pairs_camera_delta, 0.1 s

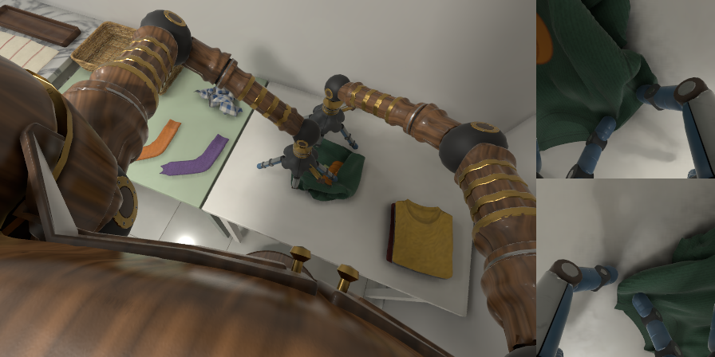R 221 -173 1056, 0 41 91, -37 85 -38, 34, tips 0 -27 179, 144 0 159, 0 26 179, -146 0 157. L 110 -17 984, 0 41 91, -19 90 -40, 44, tips 0 32 179, 146 0 158, 0 -32 179, -146 0 158. Base. Camera 916, 0 -41 -91

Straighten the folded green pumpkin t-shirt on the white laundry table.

R: position x=+0 y=+2 z=+3 grip=-1 index index_x=+2 index_y=+0 index_z=-2 middle middle_x=+0 middle_y=+0 middle_z=+0 ring ring_x=+0 ring_y=+0 ring_z=+0 | L: position x=+0 y=+1 z=+2 grip=+1 thumb thumb_x=+0 thumb_y=+0 thumb_z=+0 index index_x=+0 index_y=+0 index_z=+0 middle middle_x=+0 middle_y=+0 middle_z=+0 ring ring_x=+0 ring_y=+0 ring_z=+0 | base forward=+0 left=+0 turn_left=+0.0
